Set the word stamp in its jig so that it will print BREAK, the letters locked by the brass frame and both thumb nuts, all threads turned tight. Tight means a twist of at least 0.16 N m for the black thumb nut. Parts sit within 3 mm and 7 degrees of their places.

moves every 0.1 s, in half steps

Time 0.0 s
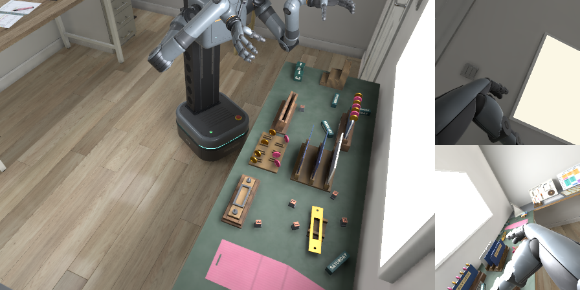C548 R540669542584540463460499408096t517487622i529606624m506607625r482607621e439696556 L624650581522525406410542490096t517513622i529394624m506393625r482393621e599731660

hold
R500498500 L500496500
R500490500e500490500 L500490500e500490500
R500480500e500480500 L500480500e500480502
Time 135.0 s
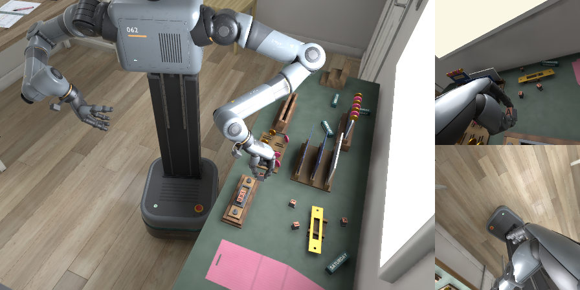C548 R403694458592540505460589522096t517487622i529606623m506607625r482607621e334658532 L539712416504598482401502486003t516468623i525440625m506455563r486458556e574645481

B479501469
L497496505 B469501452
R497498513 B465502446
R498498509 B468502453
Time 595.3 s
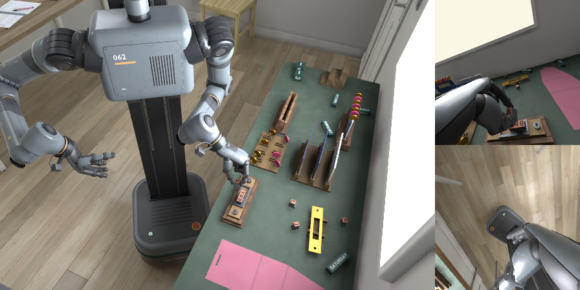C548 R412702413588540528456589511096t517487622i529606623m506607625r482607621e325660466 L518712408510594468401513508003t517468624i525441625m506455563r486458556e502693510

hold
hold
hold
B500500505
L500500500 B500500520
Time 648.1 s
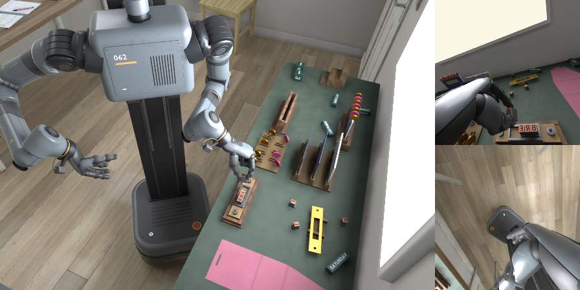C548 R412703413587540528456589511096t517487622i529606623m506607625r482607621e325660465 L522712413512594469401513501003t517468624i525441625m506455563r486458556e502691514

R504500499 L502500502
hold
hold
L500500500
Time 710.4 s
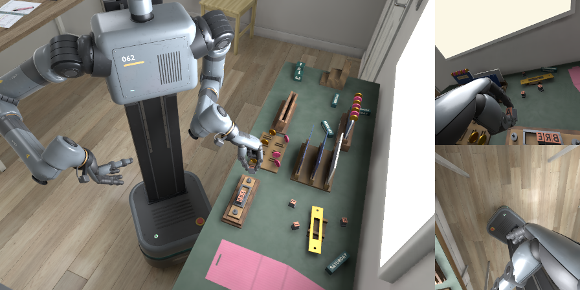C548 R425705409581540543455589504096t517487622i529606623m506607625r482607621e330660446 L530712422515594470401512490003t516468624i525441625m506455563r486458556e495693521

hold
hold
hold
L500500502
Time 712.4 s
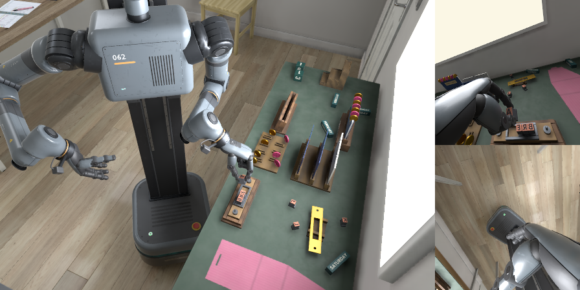C548 R412705413588540527456589512096t517487622i529606623m506607625r482607621e325660466 L522712412512594469401513502003t518468624i525441625m506455563r486458556e500691514

R504500499
Lt503484495
hold
hold
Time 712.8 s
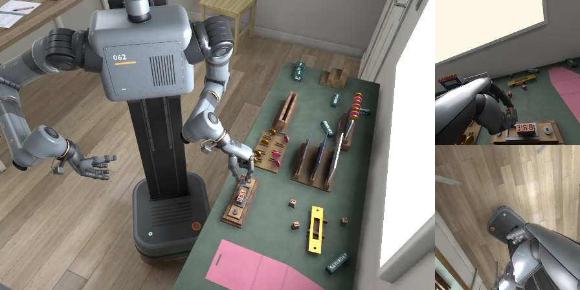C548 R412705413588540527456589511096t517487622i529606623m506607625r482607621e325660466 L522712412512594469401513502003t517468624i525441625m506455563r486458556e500691514

hold
hold
L492498492500504502500e508504490
L483496481502506502500e516510480
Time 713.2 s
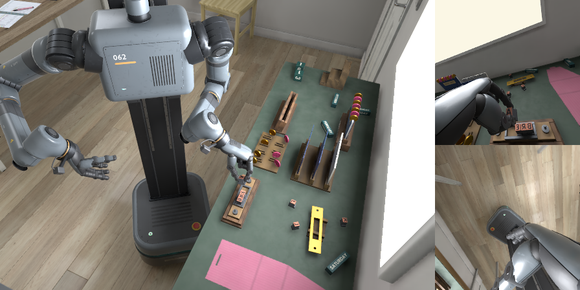C548 R412705413588540528456589511096t517487622i529606623m506607625r482607621e325660466 L521711411510594469401512504003t517468624i525441625m506455563r486458556e501692514

L481498478500508500500e514510478
L481502480498508500500e505506487
L489504488
hold
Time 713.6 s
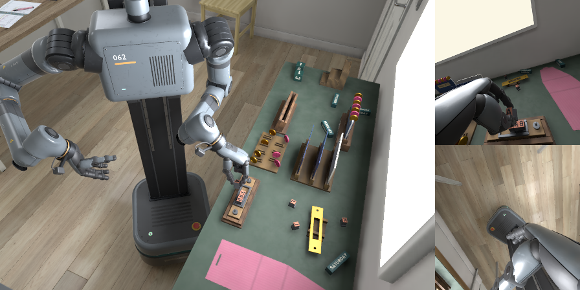C548 R412705413588540528456589511096t517487622i529606623m506607625r482607621e325660466 L518712407509594468401512508003t517468624i525441625m506455563r486458556e502693510

hold
hold
B500500505
B500500520
B500500538
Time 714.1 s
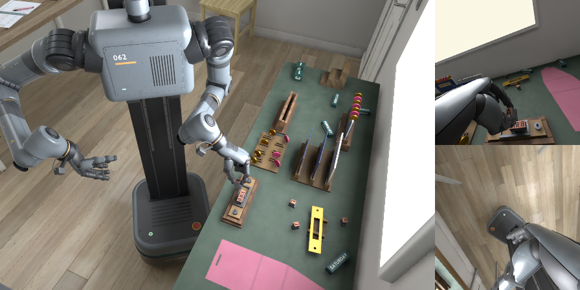C548 R414705412587540529456589511096t517487622i529606623m506607625r482607621e326660464 L519712409510594468401512505003t517468624i525441625m506455563r486458556e502693511

L502500502 B500500551
R504500499 B500500551
B500500541
B500500522
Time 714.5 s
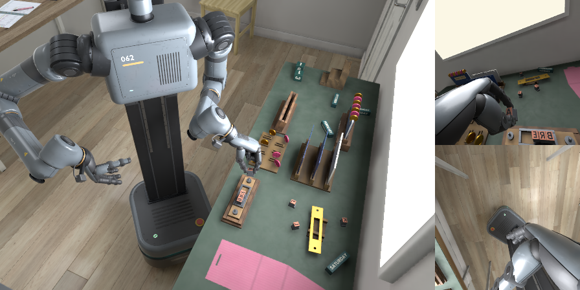C548 R425705409582540542455589504096t517487622i529606623m506607625r482607621e330660447 L530712421514594470401512491003t517468624i525441625m506455563r486458556e497693520

hold
R496500501 L496498499
hold
hold
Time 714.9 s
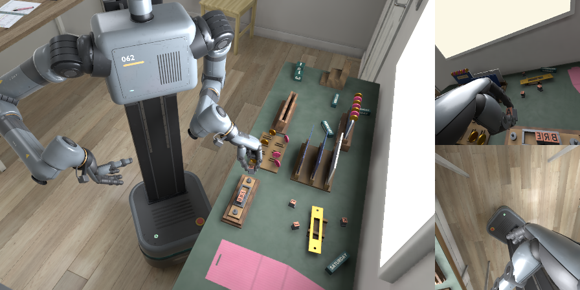C548 R425705409581540542455589504096t517487622i529606623m506607625r482607621e330660446 L530712422515594470401512490003t517468624i525441625m506455563r486458556e497693520

hold
hold
Lt503484494
L500500500
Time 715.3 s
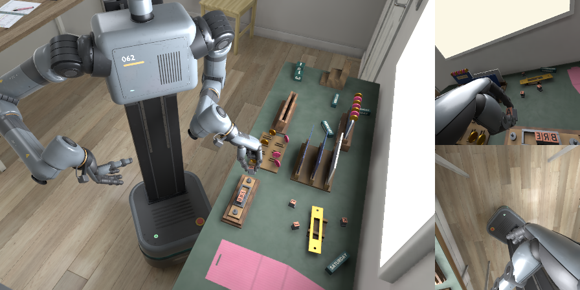C548 R425705409581540542455589504096t517487622i529606623m506607625r482607621e330660446 L530712422515594470401512490003t517468624i525441625m506455563r486458556e497693520

hold
hold
L504498507500498500500
L510496516500496500500
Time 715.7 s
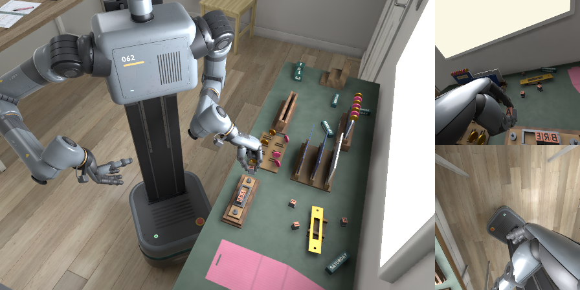C548 R425705409581540542455589504096t517487622i529606623m506607625r482607621e330660446 L530712423515594470401512490003t516468623i525441625m506455563r486458556e497693521

L516498523502494500500
L516502525502492500500
L512504518500494498500
hold
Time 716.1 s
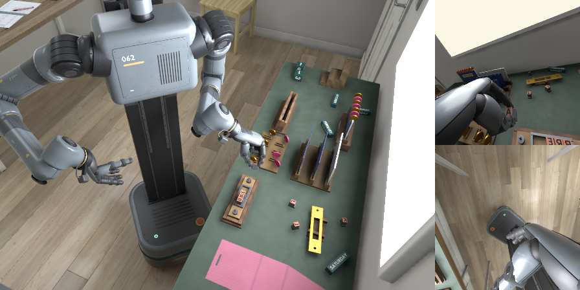C548 R425705409581540542455589504096t517487622i529606623m506607625r482607621e330660446 L534712427517594471402513485003t516468623i525441625m506455563r486458556e496691524

L500500502
hold
hold
B500500493
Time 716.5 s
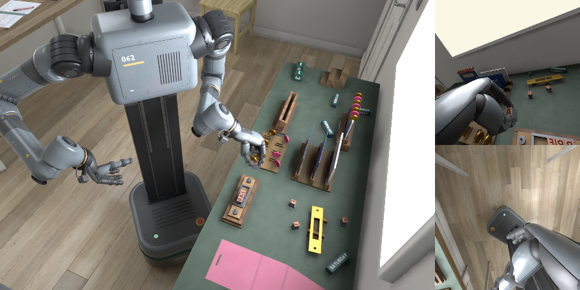C548 R425705409581540542455589504096t517487622i529606623m506607625r482607621e330660446 L534712427517594471402513485003t516468623i525441625m506455563r486458556e496691524

B500500478
B500500460
L498500498 B500500448
R496500501 B500500449
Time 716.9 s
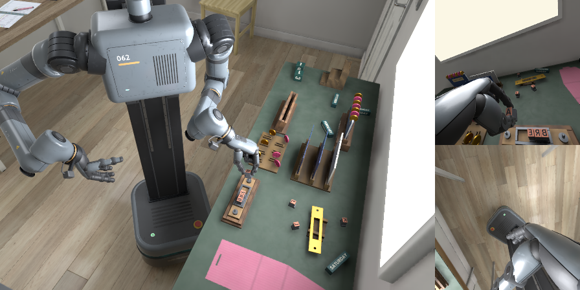C548 R416705412586540532455589509096t517487622i529606623m506607625r482607621e327660457 L526712416513594469401513497003t516468623i525441625m506455563r486458556e500691518

B500500461
B500500481
R504500499
L504500501
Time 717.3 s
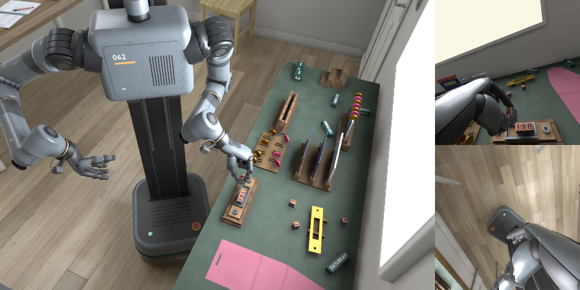C548 R412705413588540527456589512096t517487622i529606623m506607625r482607621e325660467 L522712412512594469401513503003t516468623i525441625m506455563r486458556e502691513

hold
hold
hold
hold
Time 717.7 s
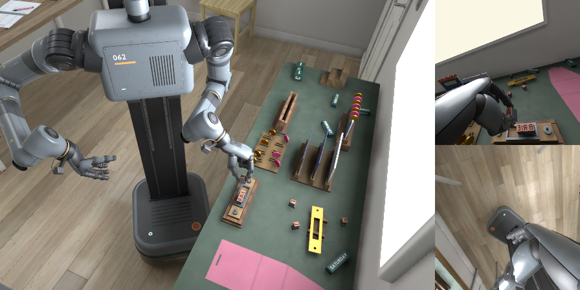C548 R412705413588540528456589511096t517487622i529606623m506607625r482607621e325660466 L522712412512594469401513502003t516468623i525441625m506455563r486458556e502691514

hold
L492498492500504502500
L484496483500506502500
L481500478500508500500
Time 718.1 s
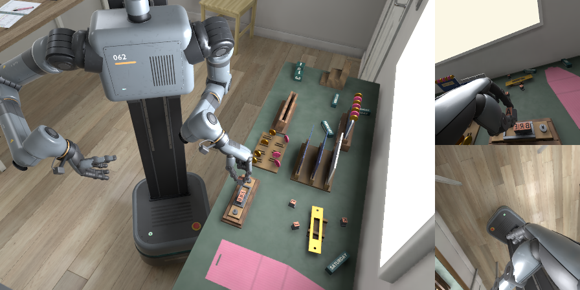C548 R412705413588540528456589511096t517487622i529606623m506607625r482607621e325660466 L520711410510594469401512505003t516468623i525441625m506455563r486458556e502692512

L481504480500508500500
L489502488
L497500497
hold
hold
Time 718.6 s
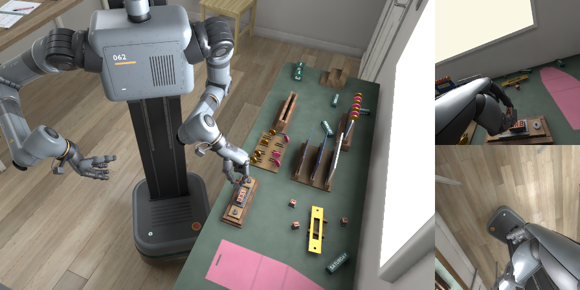C548 R412705413588540527456589511096t517487622i529606623m506607625r482607621e325660466 L518712407509594468401512508003t516468623i525441625m506455563r486458556e502693510

B500500505
B500500520
B500500539
L502500502 B500500551
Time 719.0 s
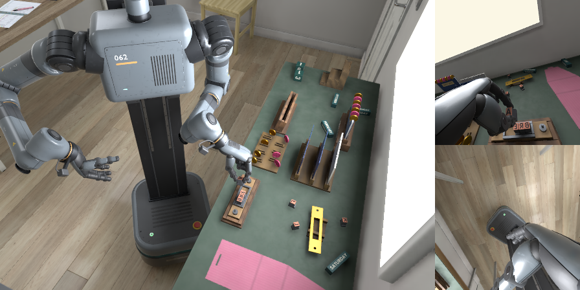C548 R416705412586540532456589509096t517487622i529606623m506607625r482607621e326660460 L522712412511594469401513502003t516468623i525441625m506455563r486458556e500693513

R504500499 B500500551
B500500540
B500500522
hold
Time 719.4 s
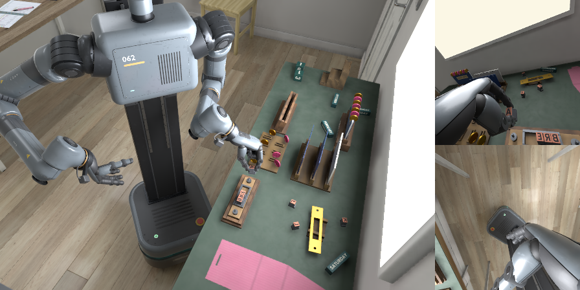C548 R426705409581540543455589503096t517487622i529606623m506607625r482607621e331660445 L531712423515594470401512490003t516468623i525441625m506455563r486458556e496693521

R496500501 L498500498
hold
hold
hold
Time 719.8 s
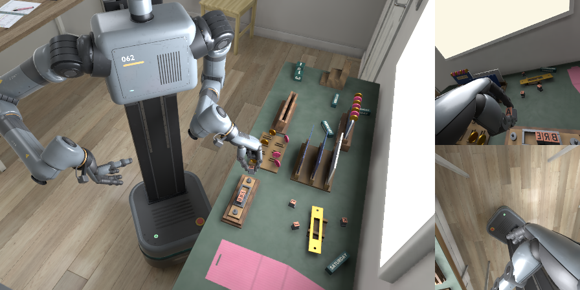C548 R425705409581540542455589504096t517487622i529606623m506607625r482607621e330660446 L530712422515594470401512491003t516468623i525441625m506455563r486458556e496693520

hold
L500500502
L507498511500496500500
L513496520500494500500
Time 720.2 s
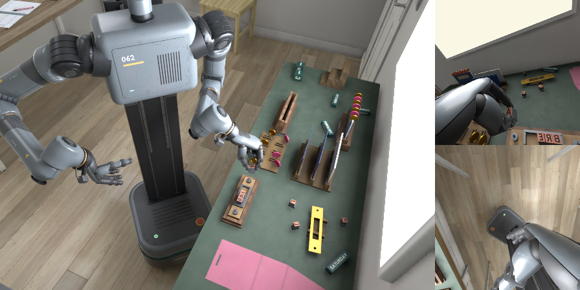C548 R425705409581540542455589504096t517487622i529606623m506607625r482607621e330660446 L531712424515594471401512489003t516468623i525441625m506455563r486458556e496693521

L516498523500492500500
L514502524500492500500
L507502515
hold
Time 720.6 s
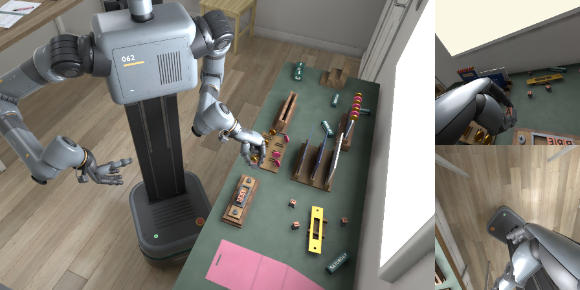C548 R425705409581540542455589504096t517487622i529606623m506607625r482607621e330660446 L534712427516594471402512485003t516468623i525441625m506455563r486458556e495691524

hold
hold
B500500495
B500500481
B500500462
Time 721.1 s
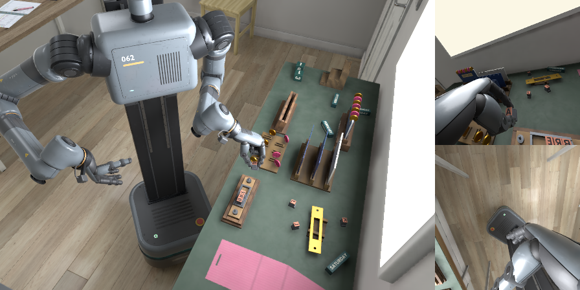C548 R424705409582540541455589504096t517487622i529606623m506607625r482607621e330660448 L533712426516594471402512487003t516468623i525441625m506455563r486458556e496691523

R498500500 L500500498 B500500449
R496500501 B500500448
B500500459
B500500477
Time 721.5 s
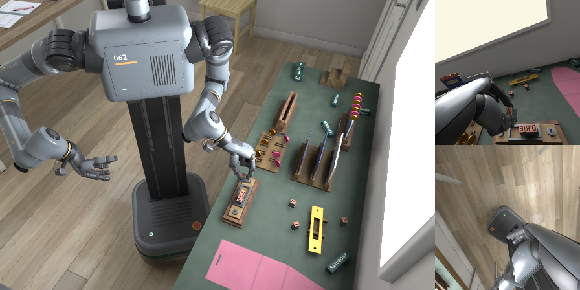C548 R412705413587540528456589511096t517487622i529606623m506607625r482607621e325660465 L523712412511594469401512501003t516468623i525441625m506455563r486458556e501691514

hold
R504500499 L502500502
hold
hold
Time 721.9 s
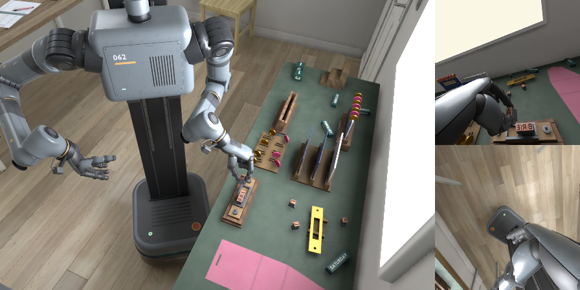C548 R412705413588540527456589512096t517487622i529606623m506607625r482607621e325660466 L522712412511594469401512502003t516468623i525441625m506455563r486458556e501691514

hold
Lt504485496i499516494
hold
hold
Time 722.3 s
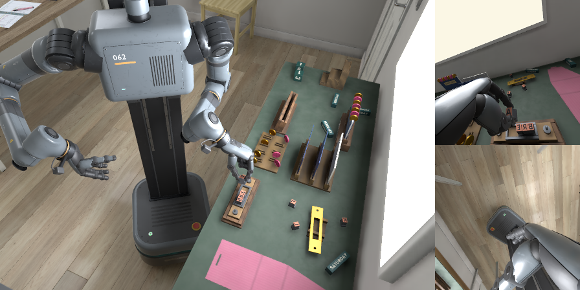C548 R412705413588540527456589511096t517487622i529606623m506607625r482607621e325660466 L522712412511594469401512502003t517468623i525441625m506455563r486458556e501691514

L492498492500504500500
L484496483500506500500
L481500480500506500500
L481504480500508500500
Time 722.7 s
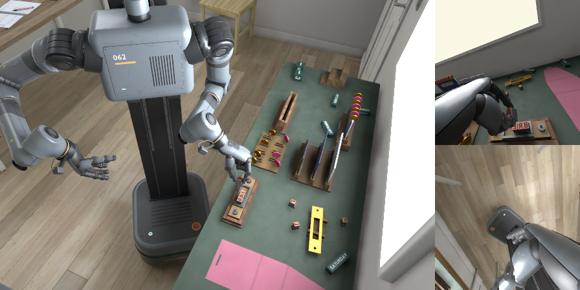C548 R412705413588540527456589512096t517487622i529606623m506607625r482607621e325660466 L519711409510594469401512506003t517468623i525441625m506455563r486458556e501693511

L489502488
L497500497
hold
hold
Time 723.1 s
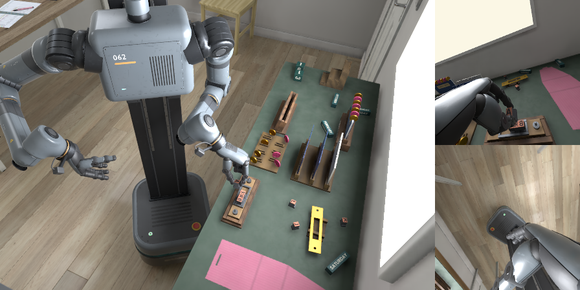C548 R412705413588540527456589512096t517487622i529606623m506607625r482607621e325660466 L518712407509594468401512508003t517468623i525441625m506455563r486458556e501693510

B500500502
B500500512
B500500529
R502500500 L502500502 B500500546
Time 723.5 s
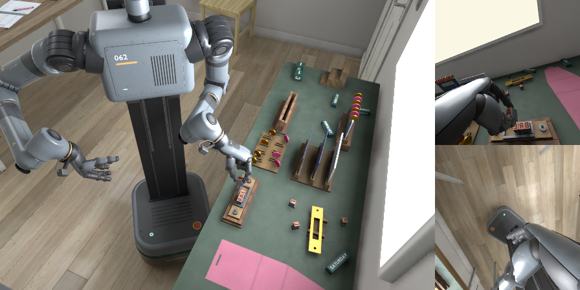C548 R416705412586540532456589509096t517487622i529606623m506607625r482607621e326660462 L522712412511594469401513503003t517468623i525441625m506455563r486458556e500693512

B500500553
B500500548
B500500532
hold
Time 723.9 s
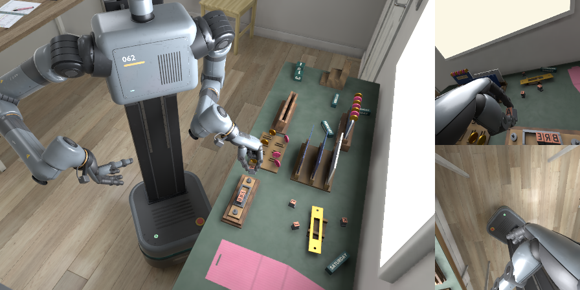C548 R426705409581540543455589503096t517487622i529606623m506607625r482607621e330660446 L531712423515594470401512490003t517468623i525441625m506455563r486458556e496693521

hold
hold
hold
hold
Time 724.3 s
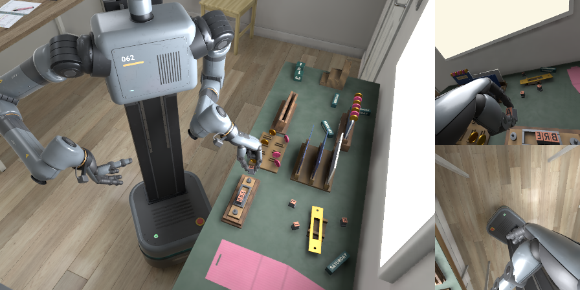C548 R425705409581540542455589504096t517487622i529606623m506607625r482607621e330660446 L530712422515594470401512491003t517468623i525441625m506455563r486458556e496693521

hold
hold
L500500502
L507498511500496500500
L513496520500494500500
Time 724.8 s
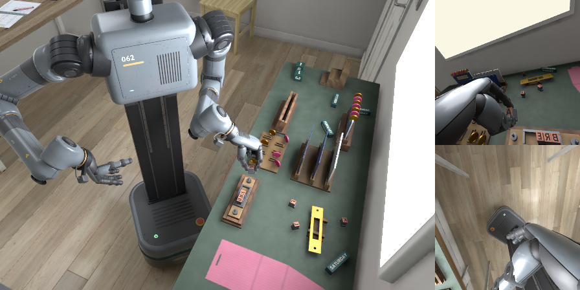C548 R425705409582540542455589504096t517487622i529606623m506607625r482607621e330660446 L531712423515594471401512490003t517468623i525441625m506455563r486458556e496693521

L516500523500492500500
L516502523500492500500
L509502514
hold
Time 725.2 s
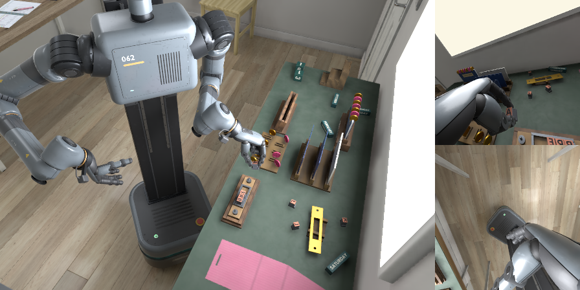C548 R425705409581540542455589504096t517487622i529606623m506607625r482607621e330660446 L534712427516594471402512485003t517468623i525441625m506455563r486458556e495691524

hold
hold
hold
B500500494
B500500480
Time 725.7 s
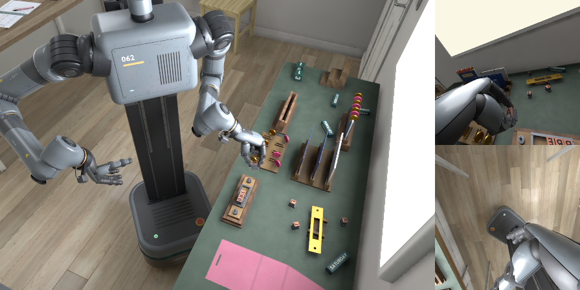C548 R424705409582540541455589504096t517487622i529606623m506607625r482607621e330660447 L533712426516594471402512486003t517468623i525441625m506455563r486458556e495691524

B500500462
R498500500 L498498498 B500500449
R496500501 B500500449
B500500460
